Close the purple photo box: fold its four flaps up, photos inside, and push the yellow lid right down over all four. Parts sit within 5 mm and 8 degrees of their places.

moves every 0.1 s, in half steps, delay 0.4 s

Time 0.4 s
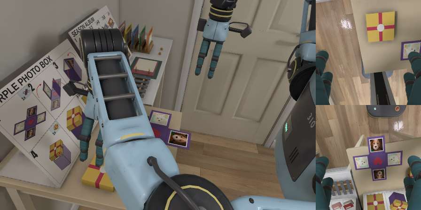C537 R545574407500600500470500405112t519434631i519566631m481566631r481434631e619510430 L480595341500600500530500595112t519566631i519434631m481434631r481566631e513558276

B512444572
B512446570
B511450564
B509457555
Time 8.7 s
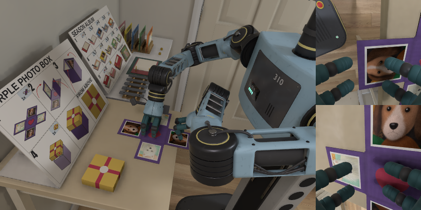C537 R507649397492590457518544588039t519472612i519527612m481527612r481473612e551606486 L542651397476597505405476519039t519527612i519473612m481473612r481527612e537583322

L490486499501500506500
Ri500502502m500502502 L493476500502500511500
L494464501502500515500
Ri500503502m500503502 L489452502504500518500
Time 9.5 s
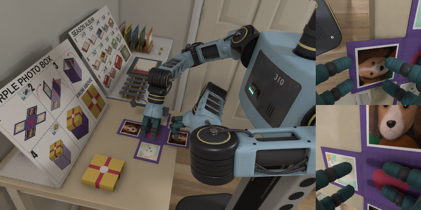C537 R507650397491590457518543588037t519472612i519526611m481526611r481473612e551606486 L538647398471595506406470519039t519527612i519472612m481472612r481527612e536580322

Rm500505503 L482468502504500514500
L510492496499500498500e499492498
R504500502i500505503 L537518491495500480500e501508502
R510486520497500499500m500505503 L552548489493500469500
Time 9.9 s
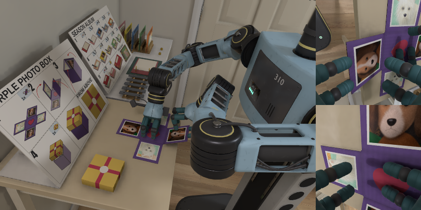C537 R507650397491590457518543588038t519472612i519526611m481526611r481473612e551606485 L535638399459591508411458518039t519527612i519473612m481473612r481527612e536575322

R517472543496500500500 L546566491494500466500
R529468574494500501500i500504502 L525568494496500474500
R539476598494500501500i500499499m500499499 L502560499497500483500
R546492613494500501500i500498498m500498498 L474540504
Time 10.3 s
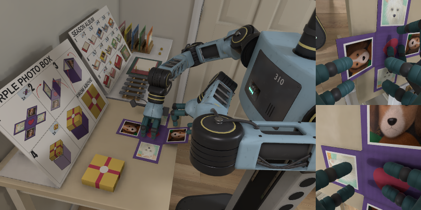C537 R507649397491590457518543588038t519472612i519527612m481527612r481473612e552605486 L537637398462592508410461519038t519527612i519473611m481473611r481527612e536575322

R544506614 L458522507
R534514594496500500500 L461508505
R525518567496500500500m500499499
R516518537
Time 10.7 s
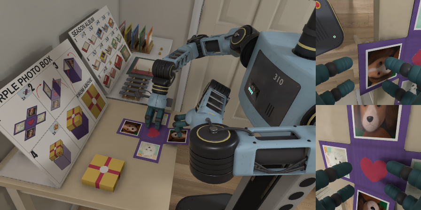C537 R512645410490588454518547587041t519472612i519529614m481530614r481473612e563591500 L540649398476597505405475519038t519527612i519473611m481473611r481527612e536581322

R508516516
hold
R503504501
hold
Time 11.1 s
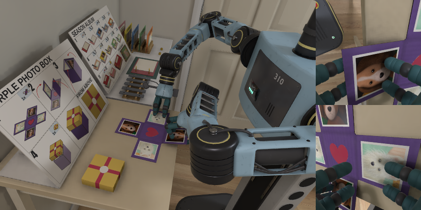C537 R517648426490587452518549585039t519472612i519528612m481528612r481473612e570573507 L534651399477597505405476520038t519527612i519473611m481473611r481527612e537582322

hold
Rm500502501 L492472502504502514500
R502502499 L481444507505502527500
Ri500503502m500503502 L467424511509502537500
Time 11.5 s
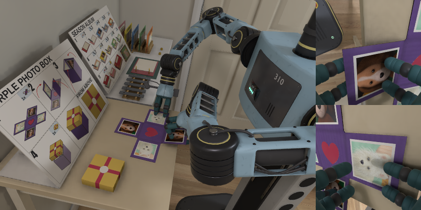C537 R518649427490587451518550585038t519472612i519526611m481526611r481473612e570572507 L534651399476597505405476519038t519527612i519473611m481473611r481527612e537582322

L455422511508500540500
L442436512508500540500
Ri500504502m500504502 L433454513508500540500
L429476515508500540500
L431492514510500539500
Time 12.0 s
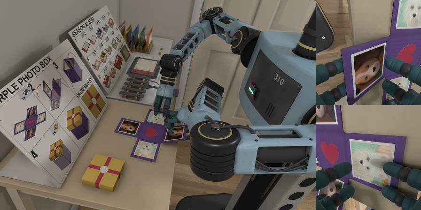C537 R518649427490587452518549585037t519472612i519526611m481526611r481473612e570572507 L530642400462592508410461519038t519527612i519473611m481473611r481527612e536576322

Ri500505502m500505502 L437506513508500533500
L444516511505500523500e500502512
L451528509
Rm500505503 L458532507m500499501
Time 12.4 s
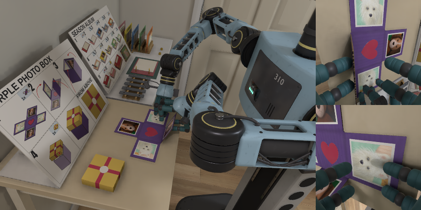C537 R518649427490587452518549585037t519472612i519526611m481526611r481473612e570572507 L518634403442580512421440517038t519527612i519473611m481473611r481527612e535572324

Ri500505503m500506503 L468536505501500502500
R502502499 L479534504
R494494509506500499500i500506503 L488530503
R485486518514502496500 L493526500
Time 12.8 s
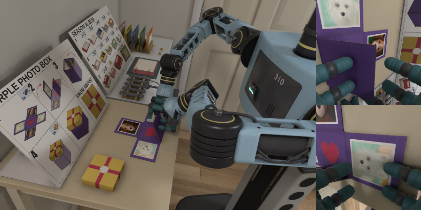C537 R518649427490587452518549585038t519472612i519526611m481526611r481473612e570572507 L508637405432572514430431515038t519527612i519473611m481473611r481527612e535573326

R488488526526502493500 L497522499
R498494527535500492500i500501500m500501500 L499518498
R504504521535500492500i500498498m500498498 L502512499
R505508516530500496500 L503508498
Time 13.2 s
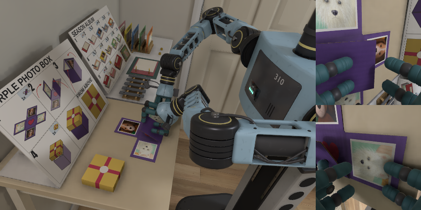C537 R517649428490588454518547586040t519472612i519529613m481529613r481473612e570573507 L504643406432572514430430515038t519527612i519473611m481473612r481527612e536576327

R502506508520500497500i500498498m500498498 Li500499501
R502502503 L501504497
Lm500497501
Lm500496502
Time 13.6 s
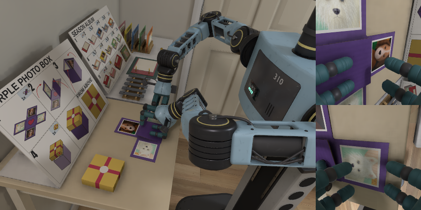C537 R516648433494595470520530593041t519472612i519529613m481529613r481473612e568579505 L503646406432572515430430515038t519527612i519473611m481474611r481527612e536578327

Li500497502
Li500496502m500495502
R501504497
R501512497 Lm500494502
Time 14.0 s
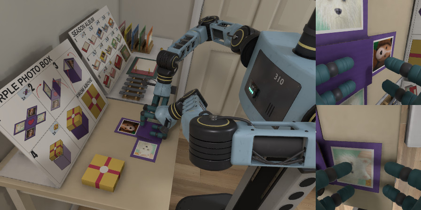C537 R517649434495597476520524595039t519472612i519527612m481527612r481473612e567581505 L503646406432572515430431515037t519527612i519474611m481475611r481527612e536578327

R499516494502502499500 Li500495502
R498514489
R497508483 Li500495503m500494503
R497504476 Li500495503m500493503
R496500479498500501500i500501501m500501501
R498494482497500502500 Li500494503
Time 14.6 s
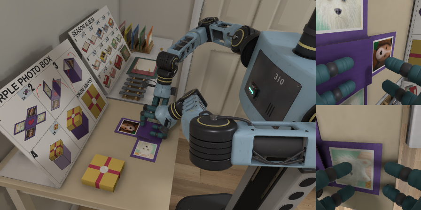C537 R516651433495597477521524595039t519472612i519527612m481527612r481473612e566583504 L503646406432572514430431515037t519527612i519474611m481474611r481527612e536578327

R499484487492500502500i500501501
R499472487488500503500 Lm500493503
R498456485482500504500
R497448483480500505500 Li500494503m500492503
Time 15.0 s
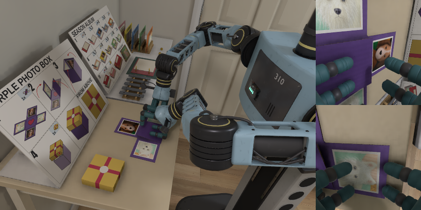C537 R516651431495597477521523595039t519472612i519527612m481527612r481473612e565587503 L503646406432572514430431515038t519527612i519474611m481474611r481527612e536578327

R496444479477500505500i500498498m500498498
R496444474477500505500 Li500494503
R495450473477500505500i500498498m500497498
R497460472482498504500i500498498m500498498 Li500493502
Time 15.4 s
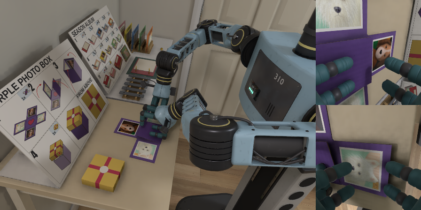C537 R515646429494595470521530593041t519472612i519529613m481529613r481473612e567581505 L503646406432572514430431515038t519527612i519473612m481473612r481527612e536578327

R500480488494498501500
R506506522512500497500
R510534543526500493500 L502502499
R511558549534500494500i500501501m500501501 L504496495m500492503
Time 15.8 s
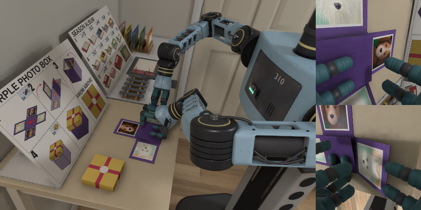C537 R514637426491591459520542588039t519472612i519527611m481527612r481473612e568575506 L503646406432572514430431516038t519527612i519473612m481473612r481527612e536578327

R508568533529500494500 L505486492
R506566510521500496500 L507476489i500494502m500493502
R501550483 L511464487i500497500
R495530458 L518458484i500501498m500498499
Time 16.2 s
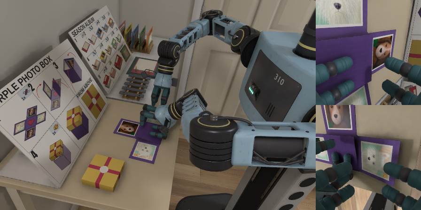C537 R515639429493593465520536591038t519472612i519526611m481526611r481473612e568576506 L503645406432572515429431515039t519527612i519472612m481472612r481527612e536578327

R492512453503500501500 L526456482i500502498m500502498
R495504465 L534456484i500502498e498472485
L542462484m500502498
L552470485
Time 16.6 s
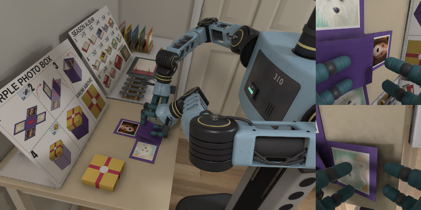C537 R516650431495597476521525595039t519472612i519527612m481527612r481473612e565587503 L504641404432572515430431515041t519527612i519470614m481469614r481527612e536575324

L562478486501500502500
L568488484501500506500
L557494486501500506500
hold
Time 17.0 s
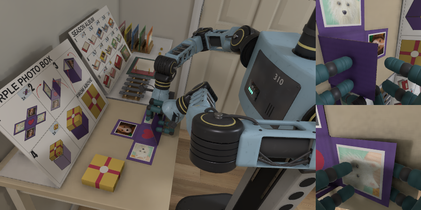C537 R514651426495597477521524595039t519472612i519527612m481527612r481473612e563592500 L509635402432572515430430515039t519527612i519472612m481472613r481527612e535571322

L516500495
L506500499
hold
hold
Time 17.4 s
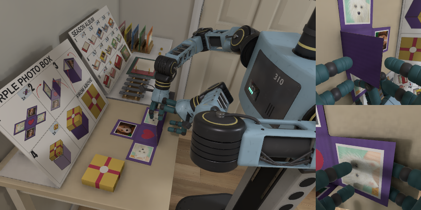C537 R515651426495597477521524595039t519472612i519527612m481527612r481473612e563592500 L520632399430570516432428515039t519527612i519473612m481472612r481527612e535571321

hold
L491504496
L481510495
L481512495
L489514497
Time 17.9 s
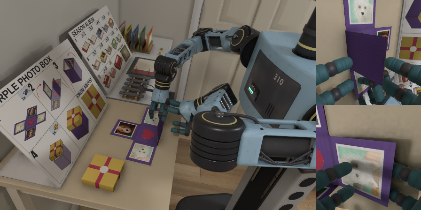C537 R514651426495597477521524595039t519472612i519527612m481527612r481473612e563592500 L521632399430570516432428515039t519527612i519473612m481472612r481527612e535571322

L499512498
L503512498
L514508496
R501498497 L524506493500502500500
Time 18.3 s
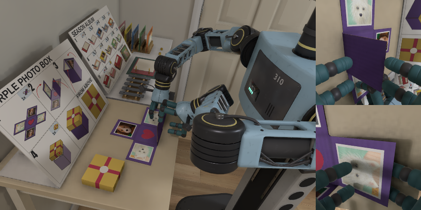C537 R514651426495597477521524595039t519472612i519527612m481527612r481473612e563592500 L518634399430570515432428515039t519527612i519473612m481472612r481527612e535572321

R491500489 L530506491e500498504
R480496482498502501500 L530506491
R478472483488502503500 L520506495
R480446486475500506500 Lt500499499r500499499
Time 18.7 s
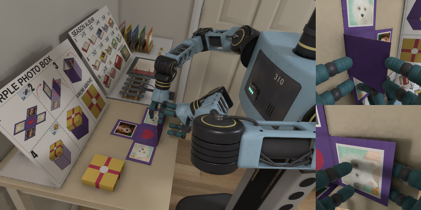C537 R515651426495597477521524595039t519472612i519527612m481527612r481473612e563592500 L519635398429569516433428515039t519528612i519473612m481472612r481528612e535572321

R482426478466500509500
R482424467463500509500
R486446469471500506500
hold
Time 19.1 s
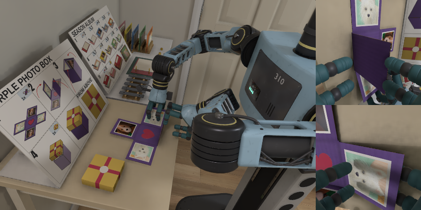C537 R511647423494595471521530593039t519472612i519527612m481527612r481473612e562592499 L523635398429569516433427515039t519528612i519473612m481472612r481528612e535572322

hold
hold
R502498499
hold
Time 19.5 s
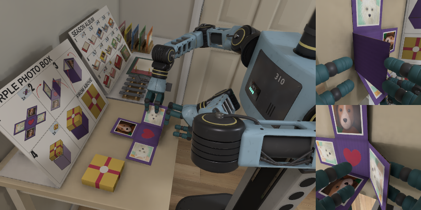C537 R508637418490589455519546587039t519472612i519527612m481527612r481473612e563588501 L523635398429569516433428515038t519527611i519473612m481472612r481527611e535572322

R498494485494500501500 Lt500500501
R491484459482500504500
R486482438469500507500
R483488431463500509500
R484502432466502509500 L502504499
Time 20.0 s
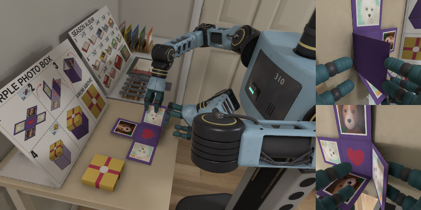C537 R508636418490588454519547586039t519472612i519527612m481527612r481473612e563588501 L523635398429569516433428515038t519527611i519473612m481472612r481527611e535572322

R488512435474502507500
R491522442484500505500
R492532453492500502500
R495534465
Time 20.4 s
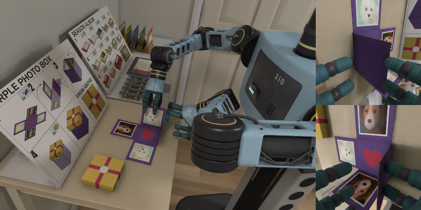C537 R506634408487579440517561577039t519472612i519527612m481527612r481473612e562594499 L523635398429569516433428515039t519528612i519473612m481472612r481528612e535572322

R498530478
R499520487 L506494494503492493500
R500512493 L512474488509480485500
L514460473519464470500
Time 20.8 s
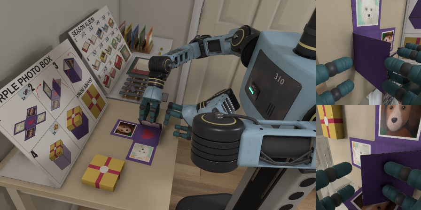C537 R504638399485573433516569571039t519472612i519527612m481527612r481473612e560602494 L523635398429569516433428515039t519528612i519473612m481472612r481528612e535572322

R502502496 L514454454526450458500
R502502496 L506460438531440451500
R502504496 L498470428533434447500
R501504497 L486482427533432447500
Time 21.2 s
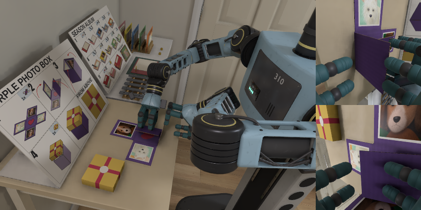C537 R503642397485572433516569571039t519472612i519527612m481527612r481473612e560604492 L524633397432572513428431508038t519527612i519473612m481472612r481527611e536573319

R501504497 L473492432533432447500
R501504497 L458504439533434447500
R502504496 L446516446533434447500
R502506496 L437526452533434447500
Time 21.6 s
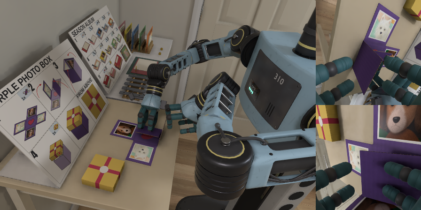C537 R503642396485572433516569571039t519472612i519527612m481527612r481473612e560604492 L525627386452588508415457470038t519527612i519473612m481472612r481527611e538577305

R502508496 L432534457533434447500
R501512497 L429544464534434449500
R502512499 L428558471534434449500
R502512499 L440574483529442456500
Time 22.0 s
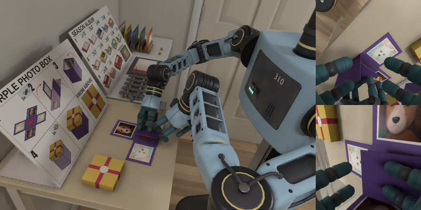C537 R503643396485572433516569571039t519472612i519527612m481527612r481473612e560605492 L518628376479597513427493432038t519527612i519473612m481472612r481527611e544584294

R503510498 L459586495522458468500
R503508498 L479576501513474483500
L494548501
Rm500502501
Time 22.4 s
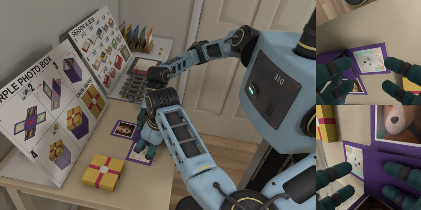C537 R503645396485572433516569571039t519472612i519527612m481527612r481473612e560605491 L506636371502596528462527412038t519527612i519473612m481472612r481527611e547591292

Ri500502502
Ri500503502m500503502
L502500499
Ri500504502m500504502 L502502499
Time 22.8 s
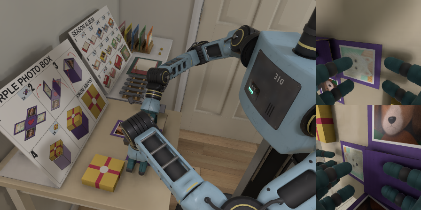C537 R503646396485573433516569571037t519472612i519526611m481526611r481473612e560606491 L502647371509593537480538410038t519527612i519473612m481472612r481527611e549596294

L504510502500500500500
Ri500505503m500505503 L504518507
L506516510
Rm500505503 L507510515
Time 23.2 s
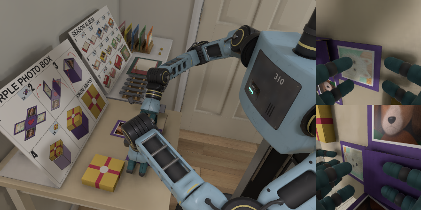C537 R503646396485573433516569571037t519472612i519526611m481526611r481473612e560606491 L502648371508593537480537410038t519527612i519473612m481472612r481527611e549596293

R502504499m500505503 L507506519t500501500
Ri500505502 L506504522r500501501
Rm500506502 L504498518504500500500t500502501
L504490514511500498500
